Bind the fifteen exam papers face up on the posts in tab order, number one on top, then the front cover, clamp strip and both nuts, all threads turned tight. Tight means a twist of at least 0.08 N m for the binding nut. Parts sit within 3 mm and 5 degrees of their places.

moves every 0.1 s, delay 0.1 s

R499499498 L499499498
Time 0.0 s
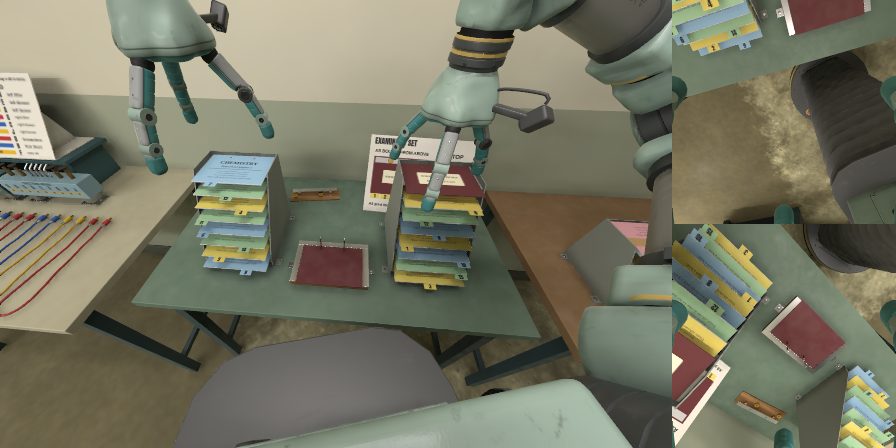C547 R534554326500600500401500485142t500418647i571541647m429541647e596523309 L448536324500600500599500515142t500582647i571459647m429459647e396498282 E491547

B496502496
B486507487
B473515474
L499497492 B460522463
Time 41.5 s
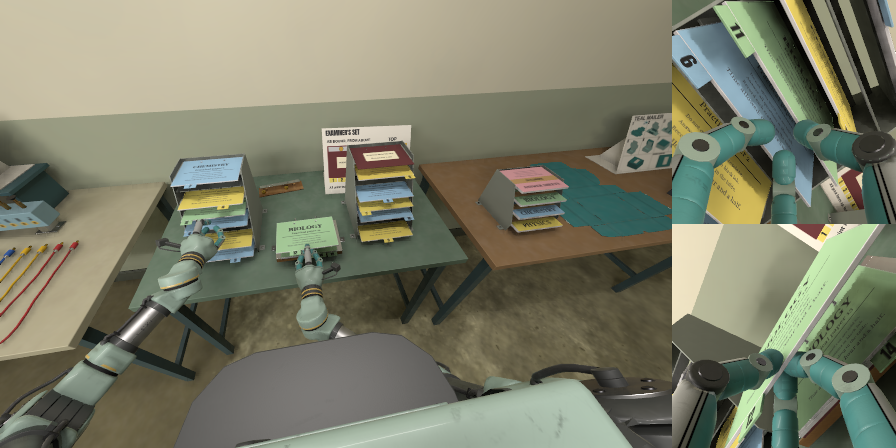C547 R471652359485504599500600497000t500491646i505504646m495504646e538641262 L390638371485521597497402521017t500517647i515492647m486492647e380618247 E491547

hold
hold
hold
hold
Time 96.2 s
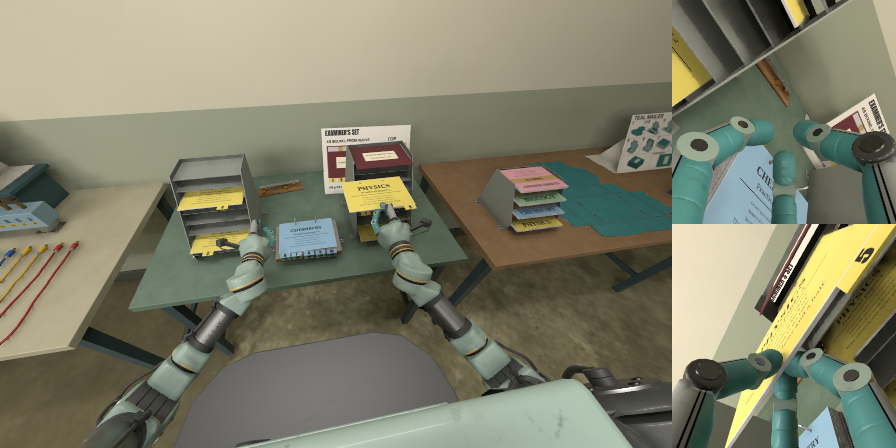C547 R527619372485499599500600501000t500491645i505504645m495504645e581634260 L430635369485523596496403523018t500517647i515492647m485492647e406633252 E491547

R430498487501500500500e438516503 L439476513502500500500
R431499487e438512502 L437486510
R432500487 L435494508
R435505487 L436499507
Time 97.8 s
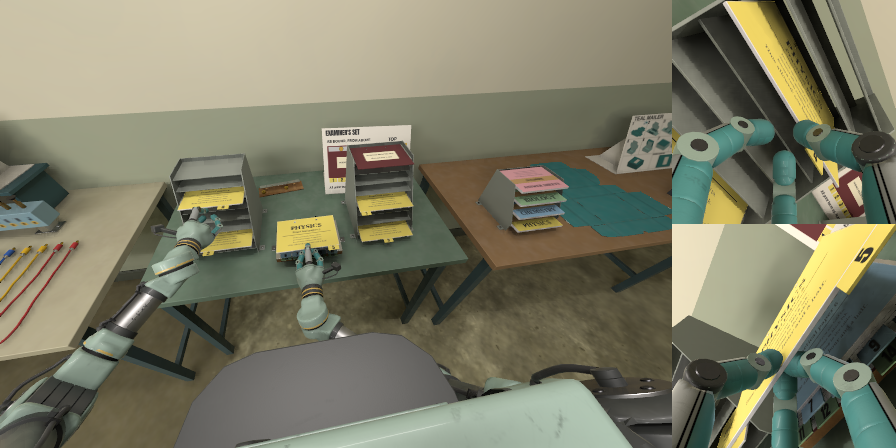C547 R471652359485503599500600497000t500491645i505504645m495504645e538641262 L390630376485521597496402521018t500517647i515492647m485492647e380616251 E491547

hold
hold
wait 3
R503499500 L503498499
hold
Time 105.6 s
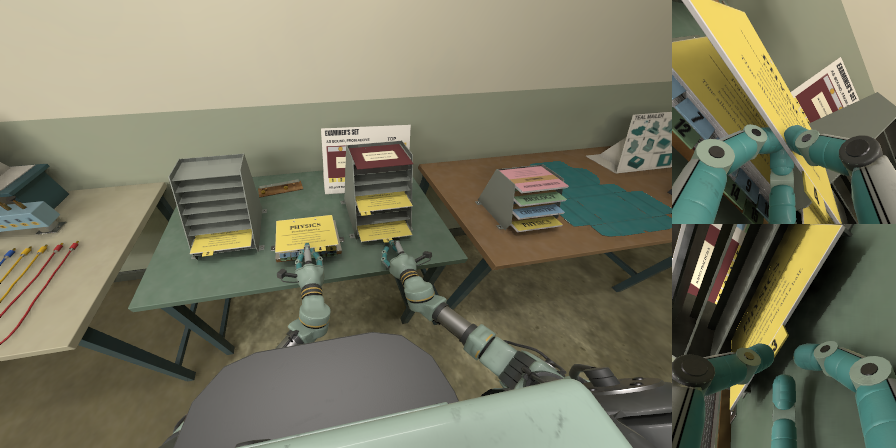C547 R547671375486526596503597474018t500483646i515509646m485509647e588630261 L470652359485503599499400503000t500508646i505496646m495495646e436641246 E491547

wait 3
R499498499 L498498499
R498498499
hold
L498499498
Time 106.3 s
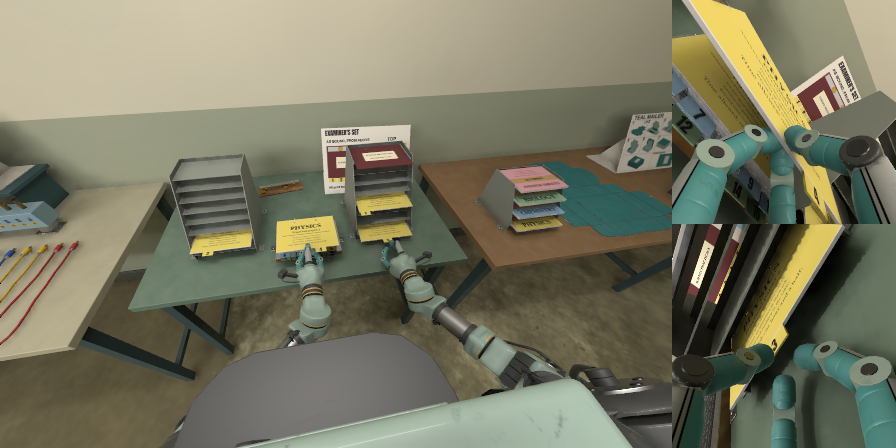C547 R547671375486526596503597474018t500483646i515509646m485509647e588630261 L470652360485504599499400504000t500508646i505496646m495495646e436641246 E491547

hold
hold
hold
L499499503
L498500509500500499500
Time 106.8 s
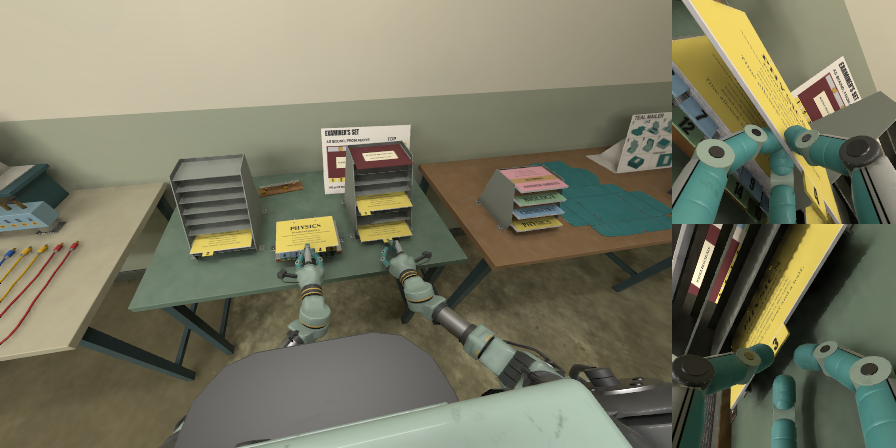C547 R546671375486526596504597474018t500483646i515509646m485509647e588631261 L470652359485504599499400504000t500508646i505496646m495495646e436641246 E491547

L497502517499500499500
L496503523
L496505522498500499500
L496505518499500499500
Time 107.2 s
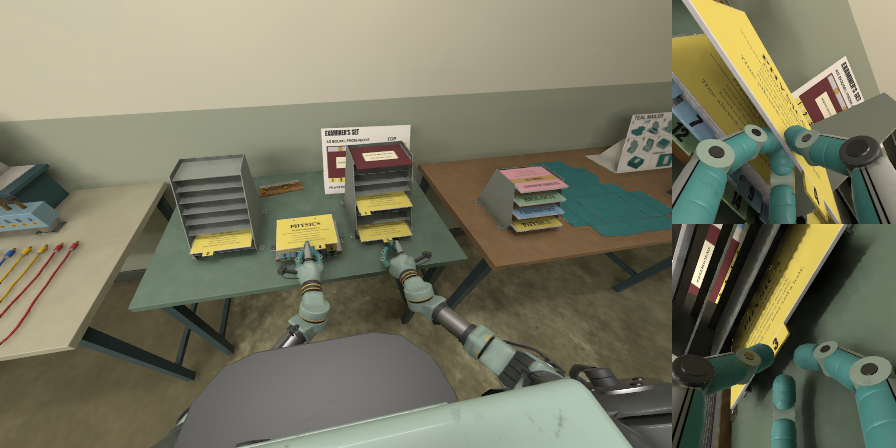C547 R546671375486526596503597474018t500483646i515509646m485509647e588631262 L470653364485505599499400504000t500508646i505496646m495495646e437640250 E491547

L497506511
L498506506
L499506502
hold
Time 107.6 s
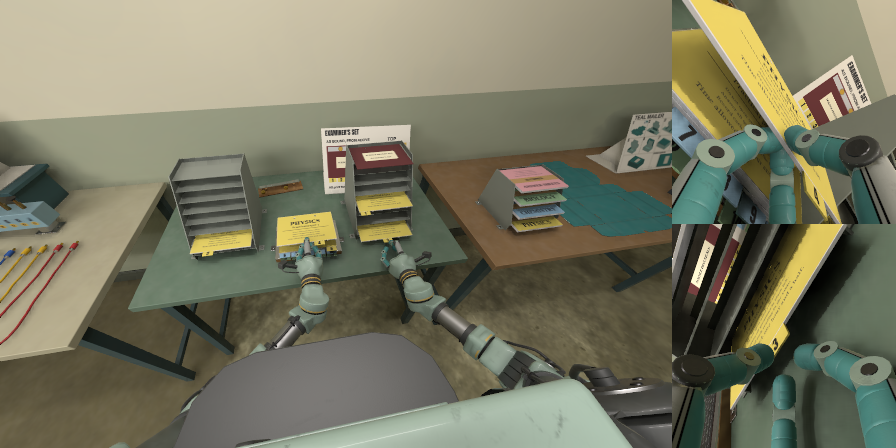C547 R546671375486526596503597474018t500483646i515509646m485509647e588631261 L469655369485506599498400505000t500508646i505496646m495495646e438639254 E491547

L499502499
hold
hold
hold
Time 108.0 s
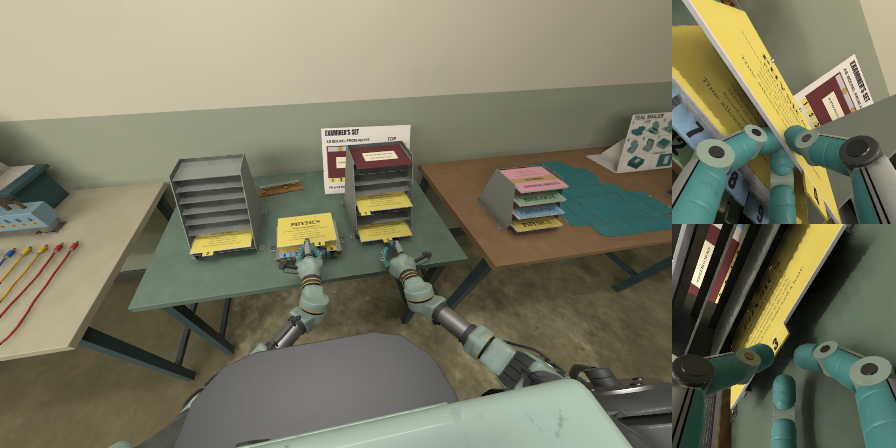C547 R546671375486526596503597474018t500483646i515509646m485509647e588631261 L469657369485506599498400505000t500508646i505496645m495495646e438638254 E491547

hold
R498499504 L499499499497500499500
R497499510 L499499499493500499500
R495500520 L499500499487500498500
R494501527 L499501499483500497500
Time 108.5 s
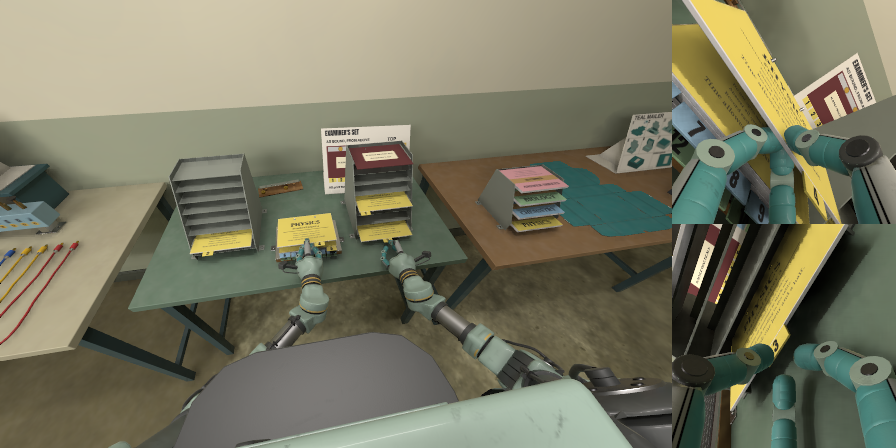C547 R546671376486526596503597474018t500483646i515509646m485509647e587631262 L469657369485508598497400508000t500508646i505496645m495495646e438639254 E491547

R494501527 L500500499483500497500
R495501522 L500500499486500497500
R496500513 L501500499491500498500
hold
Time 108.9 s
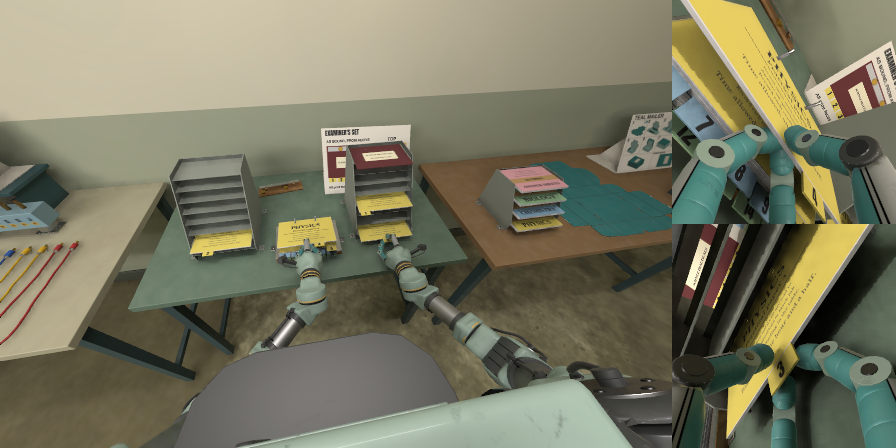C547 R545672383486526596503597474018t500483646i515509646m485509647e582631269 L469658369485524596495403523000t500508646i505496646m495495646e439639254 E491547

hold
Rt500504500i497498500m503498500 Lt500477485i473517476m528518475
Rm504497500 Lt500492496i490506494m511507494
Rt500504500i496498500m504497500 Lt500501500i501500500m499500500
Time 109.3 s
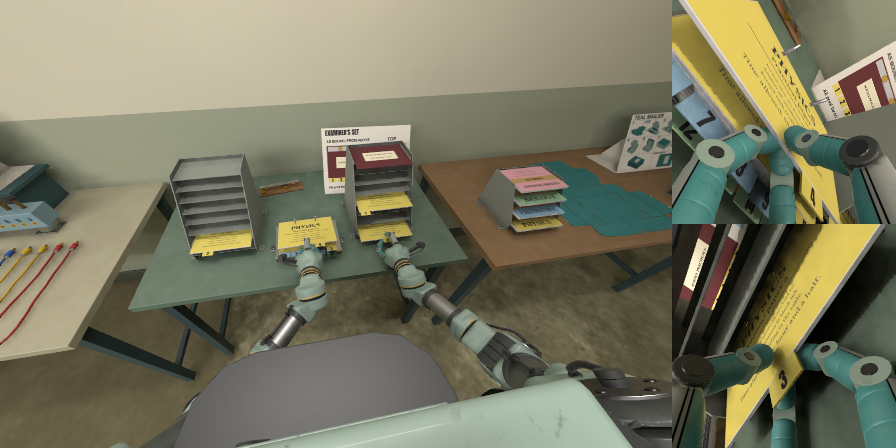C547 R544672386486526596503597474017t500483646i514509646m486508647e581631270 L469659369485529594494404529000t500508646i505495646m495495646e439639254 E491547

Rt500504500i496498500m504497500 Lt500502500i502499500m498499500
Rt500504500i496498500m505498500 Lt500502499i502499499m498499499
Rt500499500i496497500m505497500
Rt500499500i496497500m505497500
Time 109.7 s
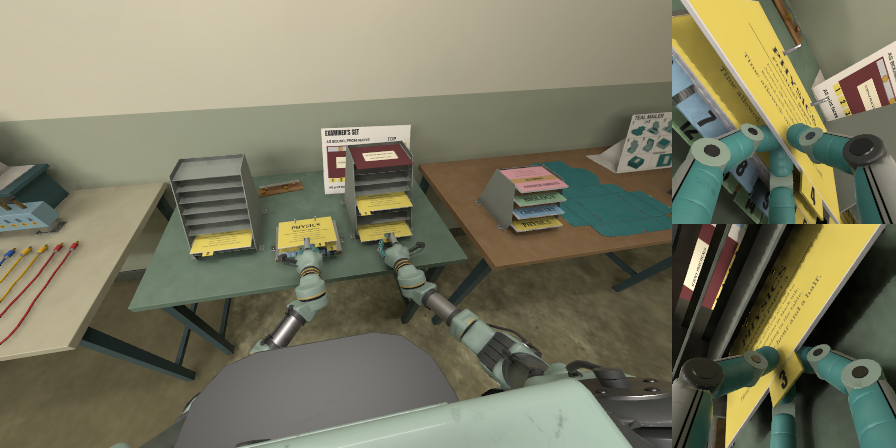C547 R544672386486526596504597474008t500488647i510506647m490506647e581631271 L469659369485530594494405529005t500511646i508493646m493493647e439639254 E491547

Ri496497500m505496499
R500497498i495497500m504497499 L499498498i500501500
R500496494503500500500t500513494i485491490m516491489 L499498494
R501495490505500500500t500524486i473484476m528483475 L499499490
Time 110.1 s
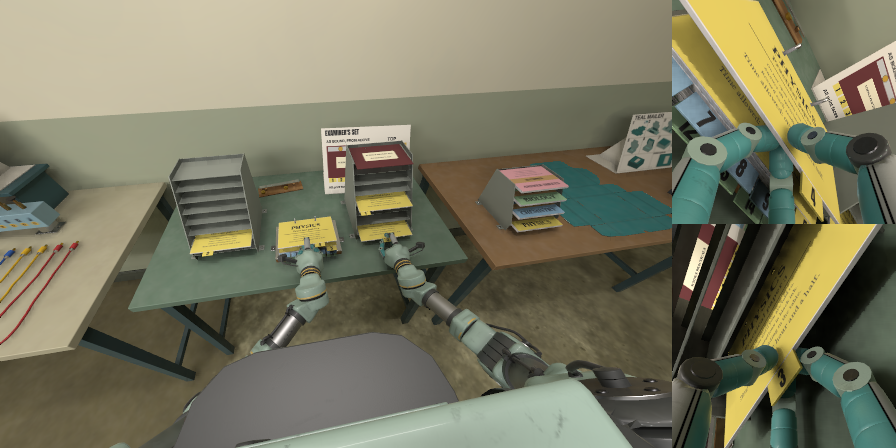C547 R544672386486526596503597474004t500486647i507504648m493504648e581631270 L469659369485530594494405529006t500512645i508493646m493493646e439639254 E491547

R500496490505500501500t500531478i465480462m536479461e498504491 L499499490m499501500
Re505497501
R500497497502500500500t500530479m536480463e512490511 Lm500501500
Ri466480465e514487517
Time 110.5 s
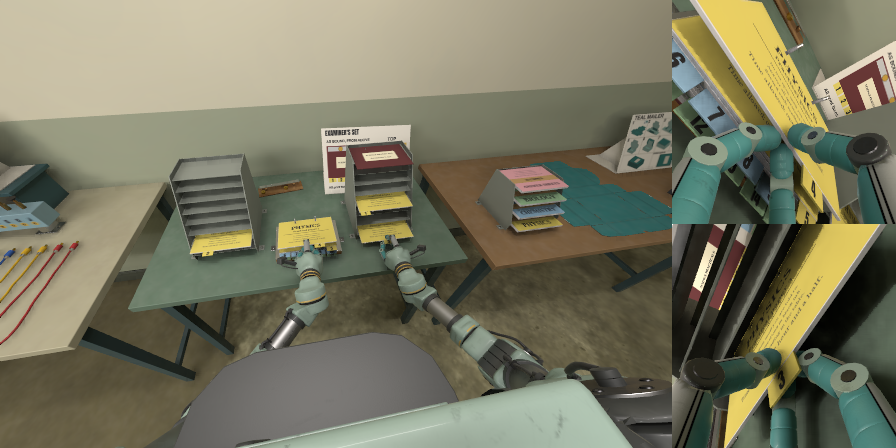C547 R544672384486522596503598478000t500490646i505503646m495503646e581632267 L469659367485530594494405529006t500512645i508493646m492493646e439639252 E491547

Re514485518
R500498499e514485518 L499498498t500502500i501499500m499500499
R502496489503500500500e513490506 L499497489t500505501i505498501m493497500
R504493476509500501500e512498490 L497496477t500505501m492497500
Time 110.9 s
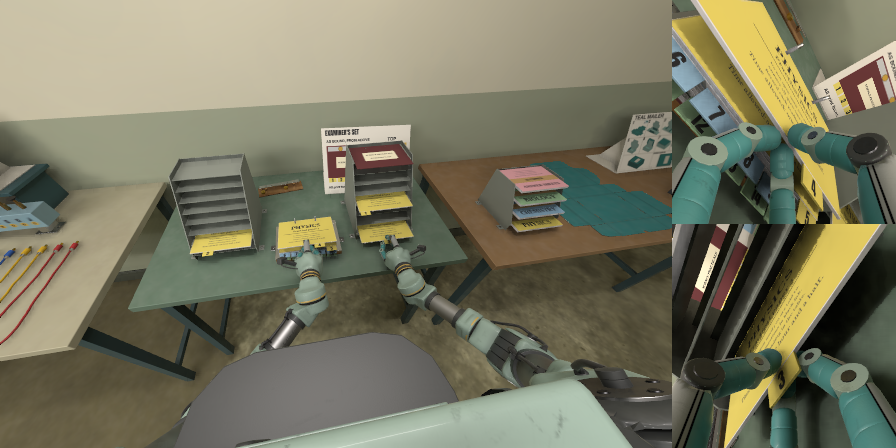C547 R544672383486521597503598479000t500490645i505503646m495503646e585628272 L469659367485530594494405529006t500512645i509494646m492493646e439639252 E491547

R506492458511500502500e515503472 L490496469t500503501i505499501m494498501
R507491445510499502500e519504461 L479495467501500500500
R509491437507499501500e523501455 L463498473502500501500
R509493433e525497453 L448500481503500501500m500501500
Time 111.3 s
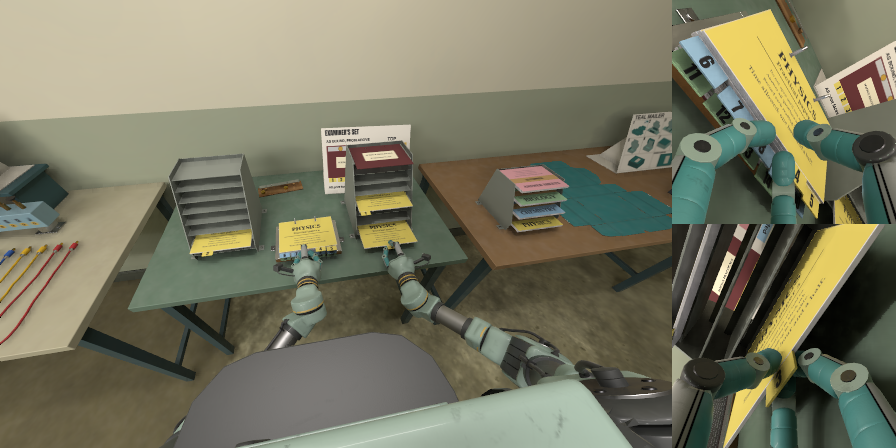C547 R546670376486513598502599487000t500490645i505503646m495503646e590627266 L468658360485530594494405529017t500517646i513492647m485491646e436641245 E491547

R503491437503500500500i466481465e521496457 L436503489504500501500
R494487444 L430505493504500501500
R479479459503500501500 L427505495504500501500
R464472472503500501500 L427505494504500502500
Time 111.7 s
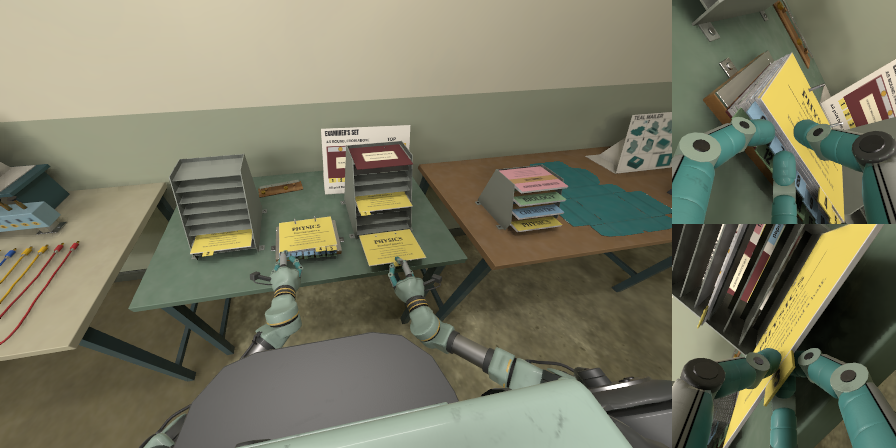C547 R548668356485509598502600491000t500490646i505503646m495503646e598626252 L452659355485527595495404526018t500517647i514492647m485492647e421641239 E491547

R451466485504500501500 L427504495504500501500
R443465492504500500500 L428505496503500501500
R438469497 L427505499502500501500
R435475501503500500500 L428505502
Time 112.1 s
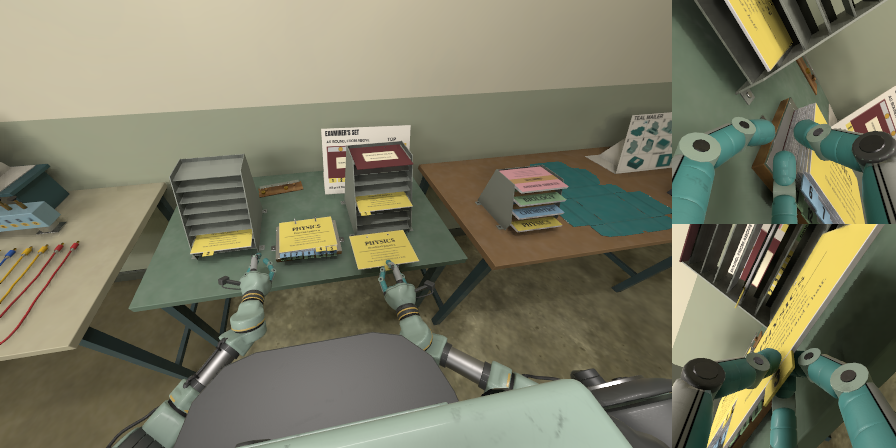C547 R537660348485506599501600494000t500490646i505503646m495503646e594630248 L429660354485523596496403522018t500517647i514492647m485492647e405637234 E491547

R432483505 L429505504501500501500
R430490508e443522519 L432504505
R429494511 L442503504
R429496511 L455502503
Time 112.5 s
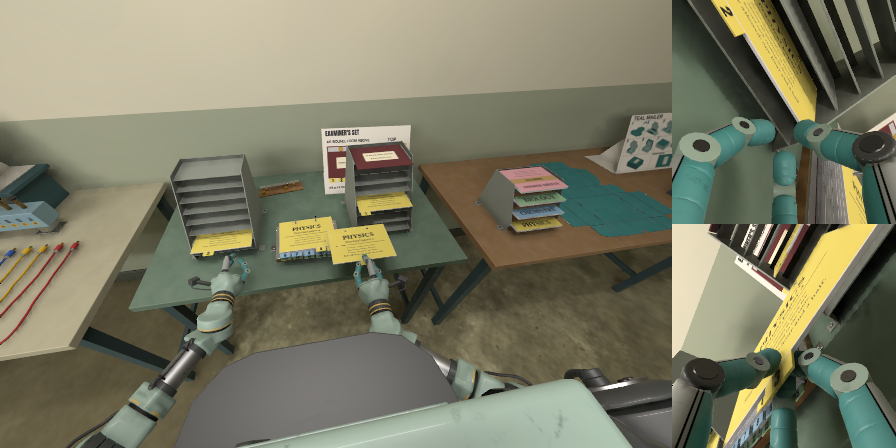C547 R514653349485504599501600496000t500490646i505503646m495503646e580637251 L404663355485521597497402521018t500517647i514492647m485492647e394632233 E491547

R430496512 L473501502
R430497513
R433498515e436502525 L496499500
R435499516e439498527 L499498499500500500500
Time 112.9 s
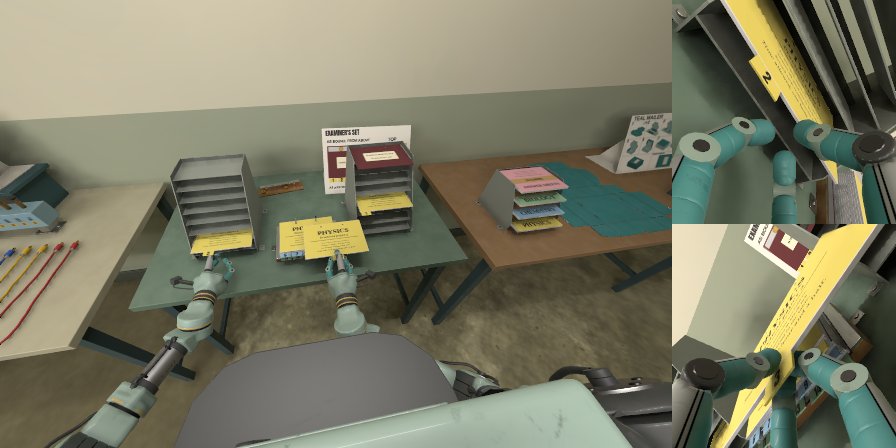C547 R492652353485503599501600497000t500490646i505503646m495503646e560641257 L393664356485521597497402521018t500517647i514492647m485492647e390629233 E491547

R446500514e449495525
R458499511 L501498499
R475499507
hold
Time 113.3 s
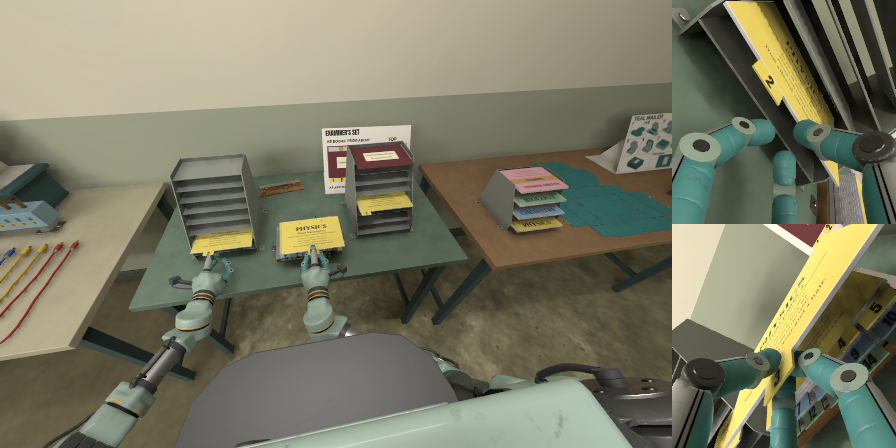C547 R475652358485503599501600497000t500490646i505503646m495503646e543641264 L392664356485521597497402521018t500517647i514492647m485492647e390629233 E491547

R496499500
hold
hold
hold
